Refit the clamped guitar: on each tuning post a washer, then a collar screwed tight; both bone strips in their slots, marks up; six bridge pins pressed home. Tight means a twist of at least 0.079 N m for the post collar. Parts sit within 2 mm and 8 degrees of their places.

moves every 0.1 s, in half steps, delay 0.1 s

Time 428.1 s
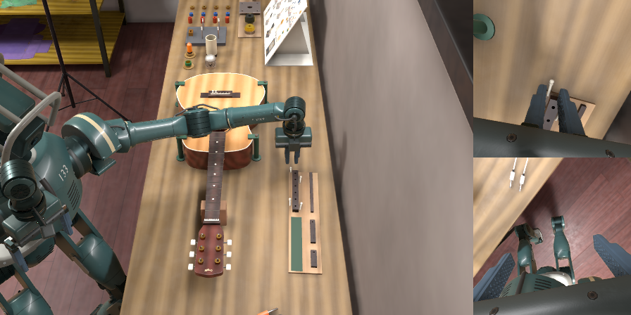C544 R392749434499600500439500421110e324712408 L537824577500600500600500501017e463785581

hold
hold
L499512502500506500497
L498526503500512500500
L498532503
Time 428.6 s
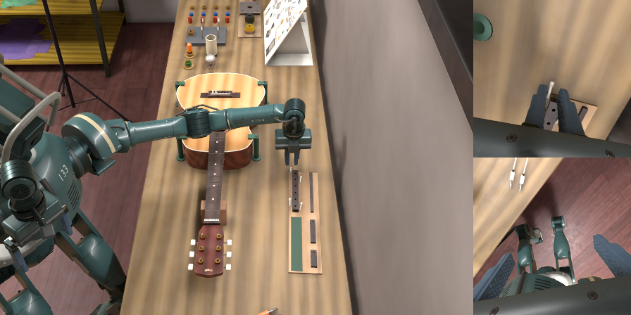C544 R392749433499600500439500421110e324712408 L537826578500600500600500499014e463785581

L499530502499504502500
L500522500
L500518500
hold
hold
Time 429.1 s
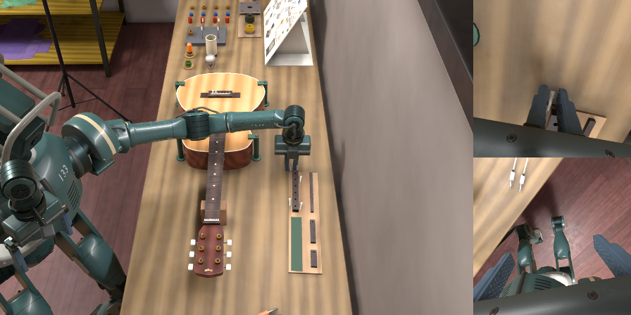C544 R392749433499600500439500421110e324712408 L536832578500600500600500496014e462788582

hold
L500502500
L500504500
hold
hold
L500502500500500500486
L500500500
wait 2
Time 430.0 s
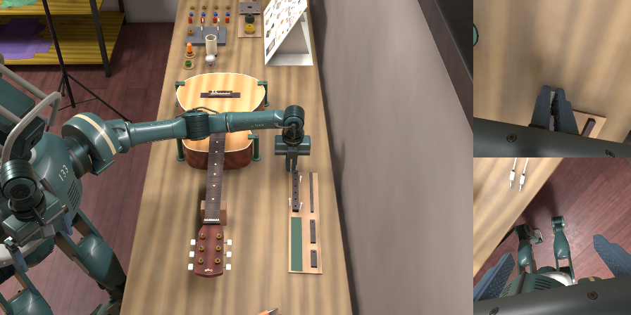C544 R392749433499600500439500421110e324712408 L536832578500600500600500496007e462788582

hold
L500476500
L500450500500504500500
L499420502500520500500
L493400507500540500500
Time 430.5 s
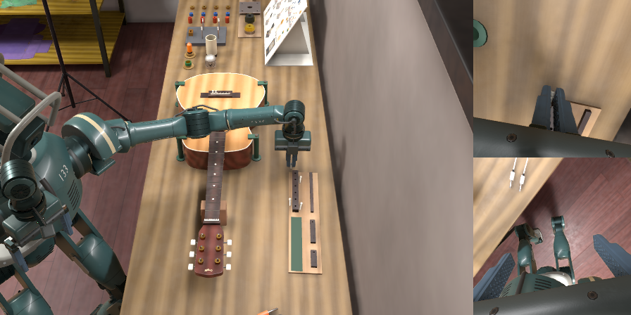C544 R392749433499600500439500421110e324712408 L536825578500600500600500493006e462786582

L474398526500562500500
L454408544502580501500
L444420557502588501500
L436428561499590502500e454462575
L429452568499590502500e437462585
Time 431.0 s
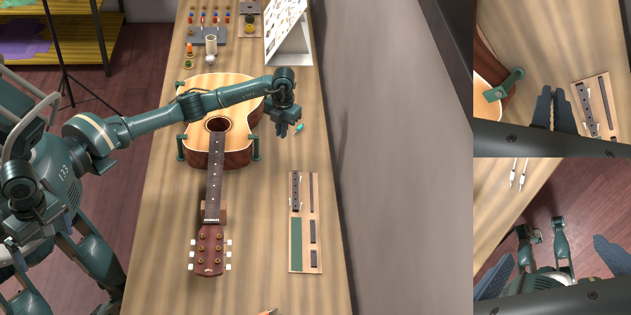C544 R392749434499600500439500421110e324712408 L528803586501600501580500440006e459777591

L423478574499590502500
L425506571501584503500
L435522560501574503500e417458565
L458530539499556502500e443472539
L480528520497538501500
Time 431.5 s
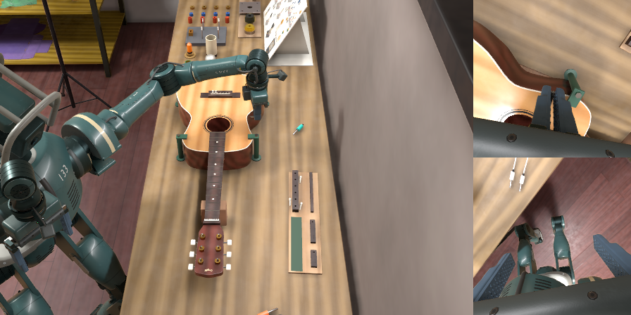C544 R392749433499600500439500421110e324712408 L508800606500600501511501401006e438766612

L493518507499520502500
L498508503
hold
hold
L501504503501500484507
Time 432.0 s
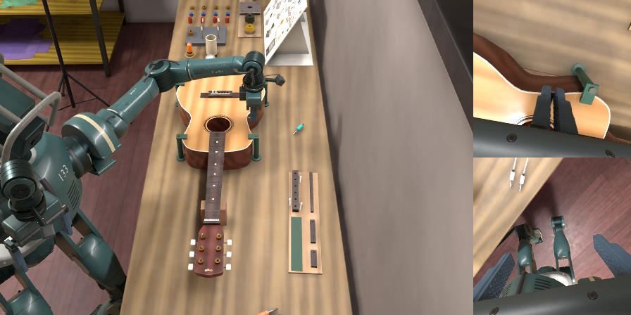C544 R392749433499600500439500421110e324712408 L506803607500600500498500400006e434764615

L497508508500500467500
L494508513499500458500
L499506516497500460500
L502506518499500461500e427500524
L502506518499500461500e429508521
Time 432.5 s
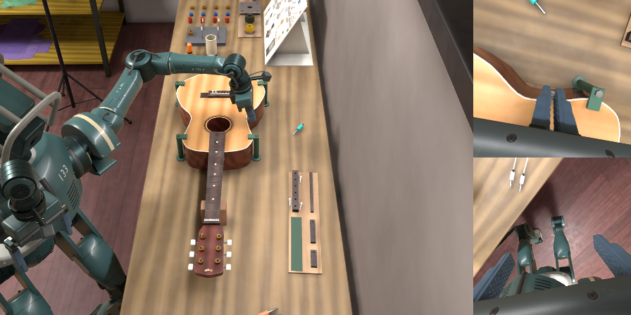C544 R392749433499600500439500421110e324712408 L506805609526597500498500400007e419759621

L501506517499502461500e430506516
L501506517499502461500e432508513
L501504513500500460500
L501504513499500458500
L502504511499502461500
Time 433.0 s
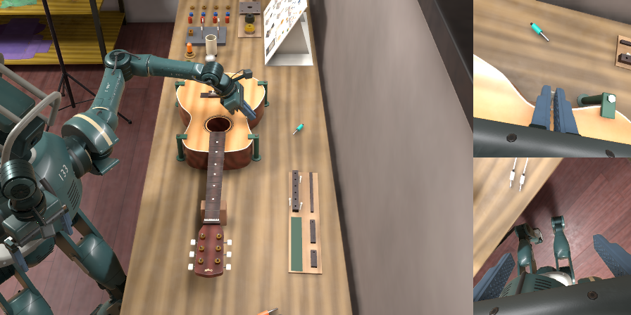C544 R392748434499600500439500421110e324712408 L506807614561579500499500400007e400762626

L502504508499502461500
L501504506499500461500
L499506504498500463500
L499506502499500476500
L497508501
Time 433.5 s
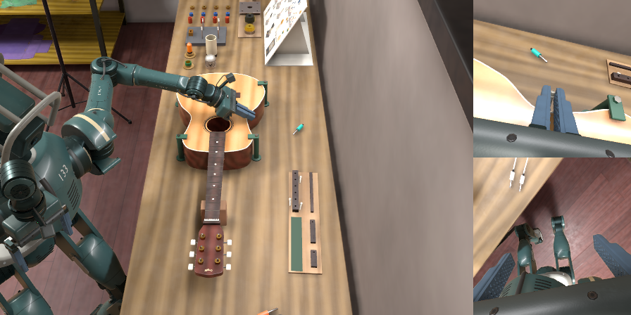C544 R392749433499600500439500421110e324712408 L506809616584554499499500400007e387769626

L491504499
L486500500
L483498501
L480498501
L481496500
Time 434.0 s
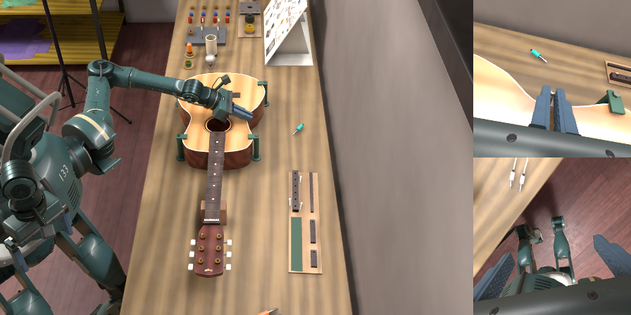C544 R392749433499600500439500421110e324712408 L504809616585552499499500400007e384771626

L483496501501500506500
L487500501500500519500e507472500
L492502502500500533500e528458501
L493502503500500540500
L494504501501500542500
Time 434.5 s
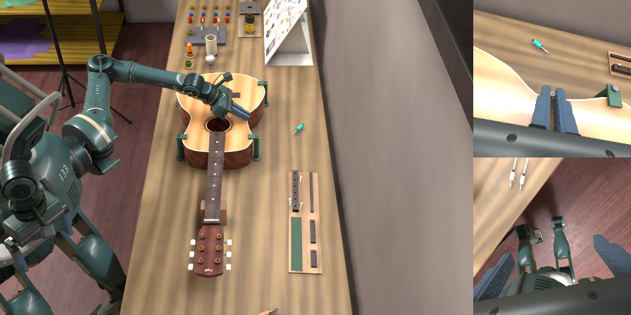C544 R392749433499600500439500421110e324712408 L502809616579561499498500400007e385766626

L493504500501498542500
L493504500501498542500
L493502500501500542500
L491502499500500543500
L491502499500500543500
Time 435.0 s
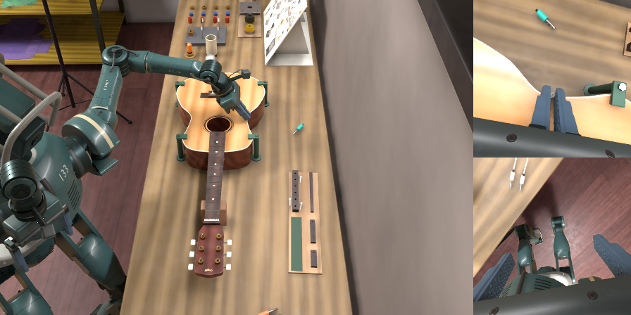C544 R392749433499600500439500421110e324712408 L502809616549587499498500400007e399757625

L491504499500498543500
L491504499501498542500
L491504499500500543500e570512484
L490504501499500542500
L490502501500500540500
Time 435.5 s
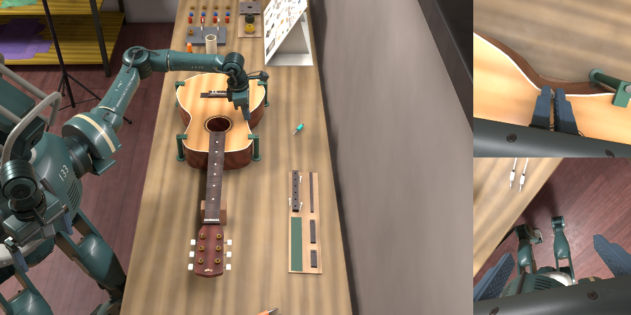C544 R392749433499600500439500421110e324712408 L501809616515599500498500400007e416756621

L488502500500500526500
L489502498500500512500
hold
L491500499
L498500499
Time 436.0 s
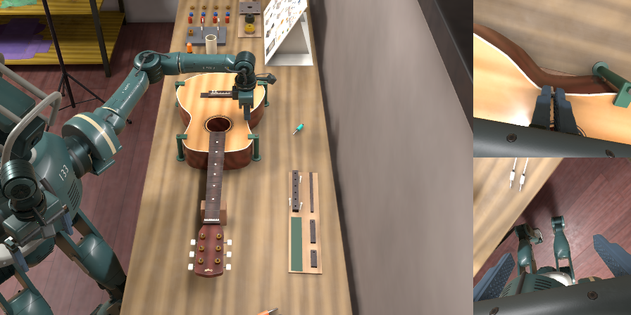C544 R392749433499600500439500421110e324712408 L501809616503600500498500400007e425759619

L506498499
L508498498
hold
hold
hold
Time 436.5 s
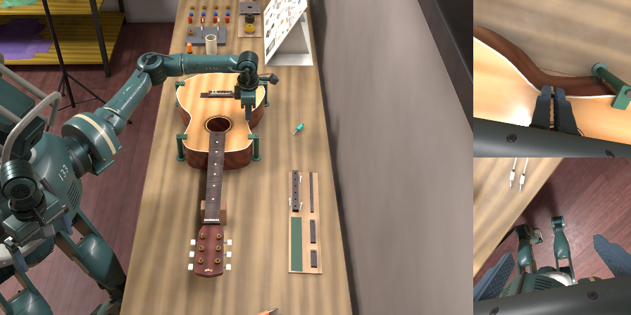C544 R392749433499600500439500421110e324712408 L502809616500600500498500400007e427760618

L500478500
L498458503
L483446522
L468446546
L452464566
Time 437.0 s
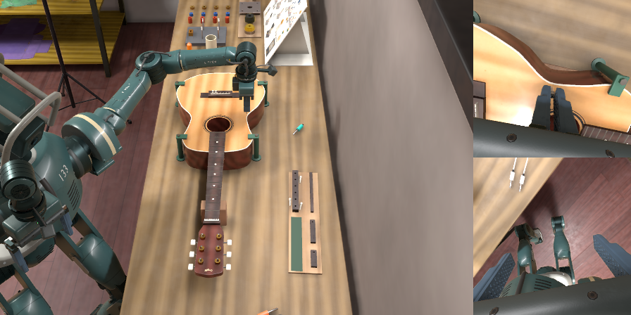C544 R392749433499600500439500421110e324712408 L500800619501600500498500400007e427759618

L441486579
L436498587502500501500e446490517
L436502587
L440504580
L449504567
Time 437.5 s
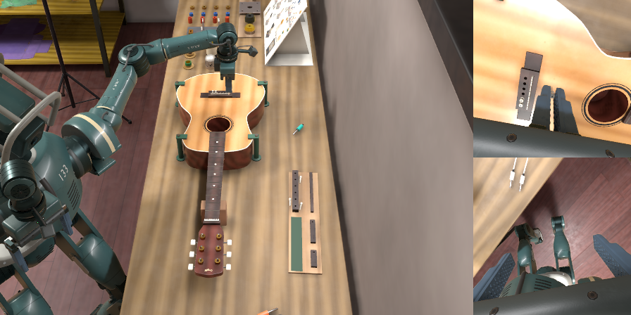C544 R392749433499600500439500421110e324712408 L484798641500600500498500400007e414755622

L463508550
L478512531
L491508513
hold
L500500500
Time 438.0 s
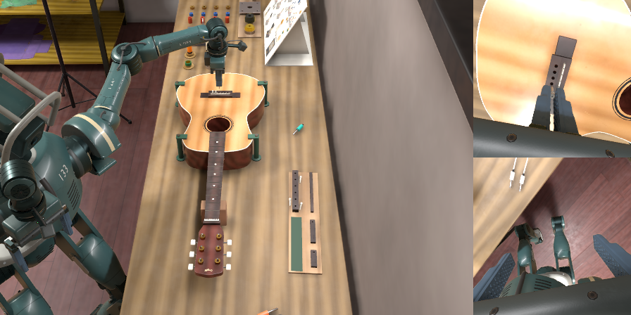C544 R392749433499600500439500421110e324712408 L477800650500600500498500400007e408754623

hold
L500502500
L500510500
L498518499
L498522499
L499522502
L499520502
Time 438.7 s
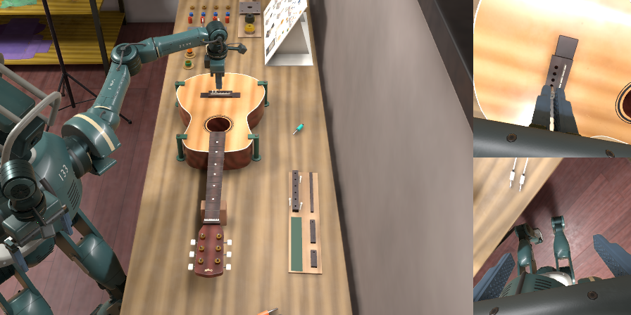C544 R392749433499600500439500421110e324712408 L477803650500600501498501400007e407755623

L498518499
L498510499
hold
hold
L500500500499500502510
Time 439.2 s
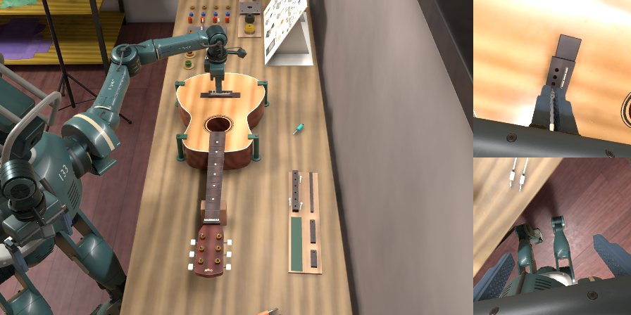C544 R392749433499600500439500421110e324712408 L477806650500600501498501400007e407756624

L500500500499500502507
hold
hold
L503494499
L506484499e506504499
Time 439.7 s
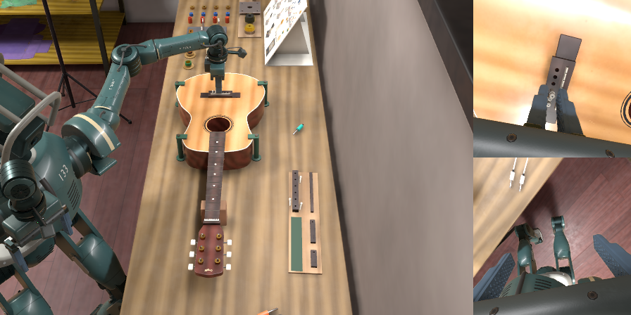C544 R392749433499600500439500421110e324712408 L477806650500600500498500400014e407756624

L506482499
L503490499
hold
hold
L500500500500500500486
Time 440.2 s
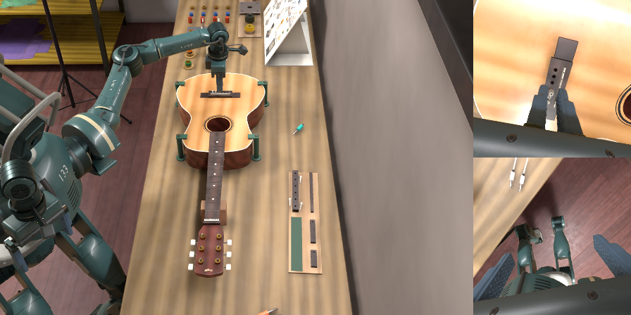C544 R392749433499600500439500421110e324712408 L478804650500600500498500400014e408756623

hold
hold
hold
L500502500
L499508502
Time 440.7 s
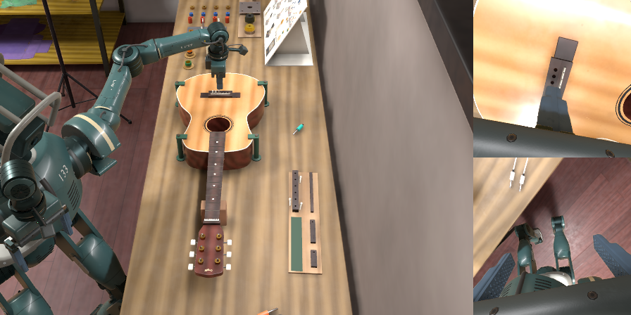C544 R392749433499600500439500421110e324712408 L478803650500600500498500400000e408756623

L499514502
L501516503
L502518501
L502520501
L502518501
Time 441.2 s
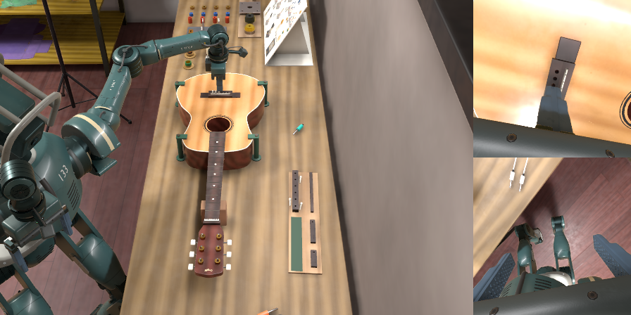C544 R392749433499600500439500421110e324712408 L477806650500600500498500400000e408757624

L502508501500500500500
L503498499
L503496499
L500496500
hold
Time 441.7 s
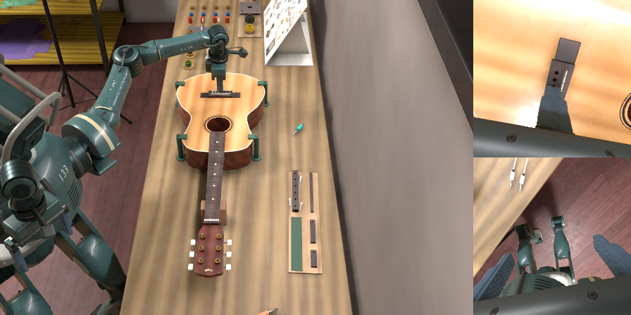C544 R392749434499600500439500421110e324712408 L478806650500600500498500400000e408757624

hold
L507486486500500500535
L515474469
L530476439
L544490414
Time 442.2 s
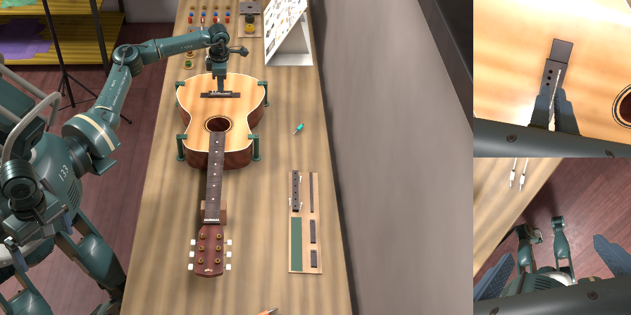C544 R392748434499600500439500421110e324712408 L479803647500600500498500400013e409755623

L550500399500502500500e532508495
L551504397
L551504400
L551504397
L551504397498500499500
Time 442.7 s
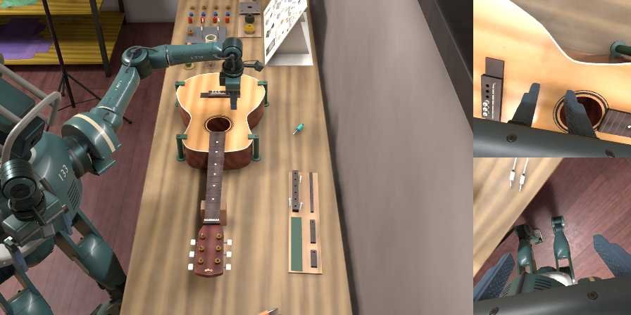C544 R392748434499600500439500421110e324712408 L492802622500600501497501400035e418756621

L550504399
L551506397
L551508397500502500500
L551510397
L550514401
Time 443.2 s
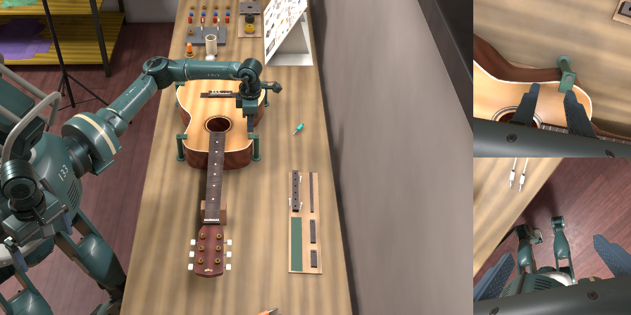C544 R392749433499600500439500421110e324712408 L505803595500600500497500400035e435763614

L550520401498500499500
L550528399
L549536403e560540434
L548540405500502500500
L547542406
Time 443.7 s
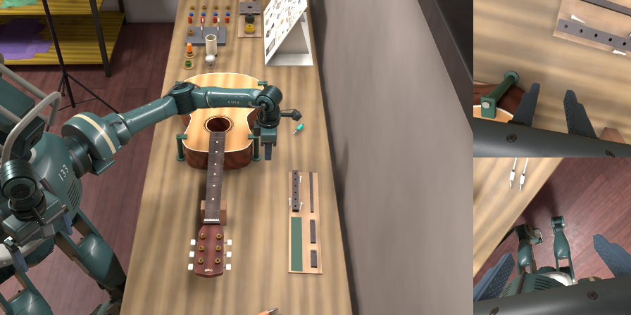C544 R392749433499600500439500421110e324712408 L517808571500600500496500400035e453777598

L545544405
L542544413
L538540424
L526534445
L516526468
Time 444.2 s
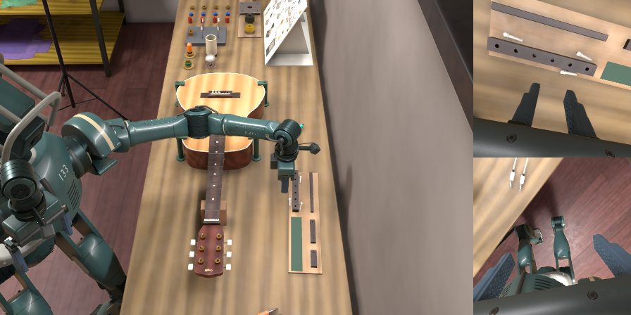C544 R392749433499600500439500421110e324712408 L529819547499600500496500400035e465783577

L508514488
hold
L500500500498502499500
hold
L500500500500500500500
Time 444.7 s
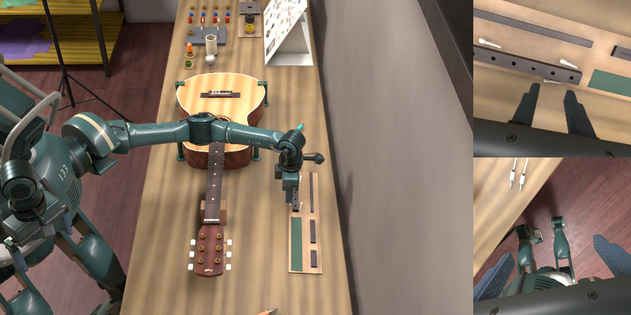C544 R392749433499600500439500421110e324712408 L532823540500600500495500400035e466785573

L500502500
L502514501500502500500
L501526503
L501530503500502500500
L502526501
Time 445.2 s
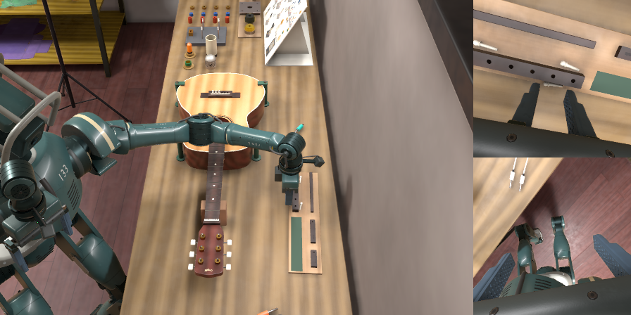C544 R392749433499600500439500421110e324712408 L532826541500600500494500400035e466786574

L500522500
L500516500
L500508500
hold
hold
L500502500502500501497
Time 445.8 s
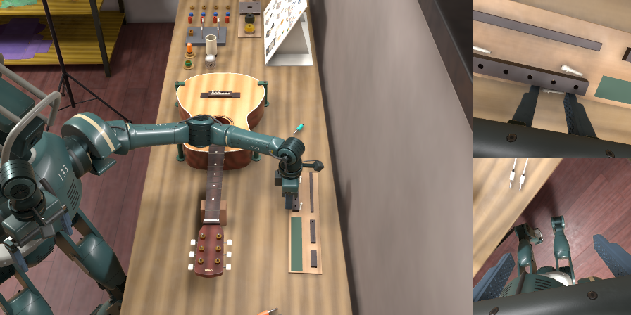C544 R392749433499600500439500421110e324712408 L532831541500600500494500400035e465787574

hold
L500502500500500500497
hold
L500502500500500500497
hold
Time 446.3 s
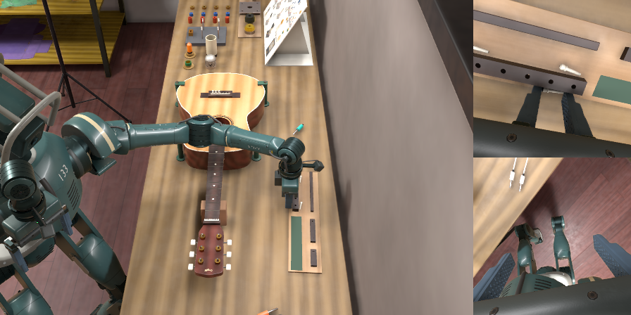C544 R392749433499600500439500421110e324712408 L532831541500600500494500400029e465787574

hold
L499502502500500500496
L499502502500500500509
hold
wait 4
L500484500
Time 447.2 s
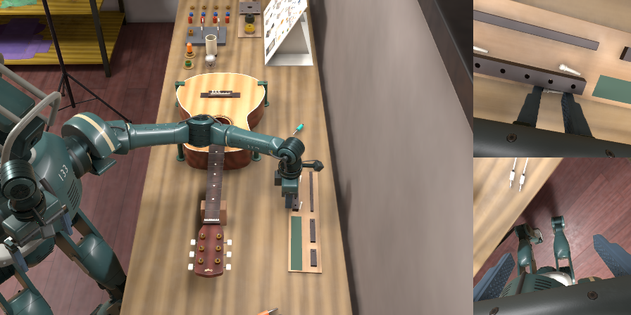C544 R392749433499600500439500421110e324712408 L532831541501600500494500400028e465787574

L497468501
L478466500
L460478503
L462498504
L477514502
